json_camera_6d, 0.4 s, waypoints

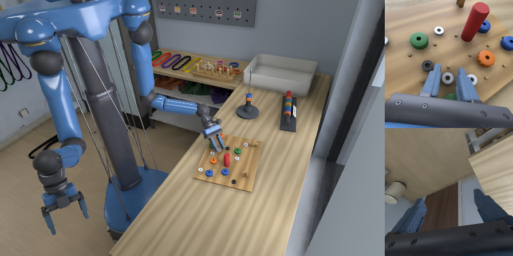R -410 315 864, 17 94 30, 79 -31 54, 94. L 147 108 1400, 41 91 -4, -85 37 -37, 32. Base. Camera 1003, -6 -78 -63
{"right": {"position": [-0.410, 0.315, 0.864], "rotation": [-0.595, -0.145, 0.790, 0.786, -0.308, 0.536], "gripper": 0.094}, "left": {"position": [0.147, 0.108, 1.400], "rotation": [0.326, -0.186, -0.927, -0.851, 0.370, -0.374], "gripper": 0.032}, "base": [0.000, 0.000, 0.000]}

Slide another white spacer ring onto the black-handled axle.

{"right": {"position": [-0.410, 0.315, 0.864], "rotation": [-0.595, -0.145, 0.790, 0.786, -0.308, 0.536], "gripper": 0.094}, "left": {"position": [0.147, 0.108, 1.400], "rotation": [0.326, -0.187, -0.927, -0.850, 0.370, -0.374], "gripper": 0.000}, "base": [0.000, 0.000, 0.000]}
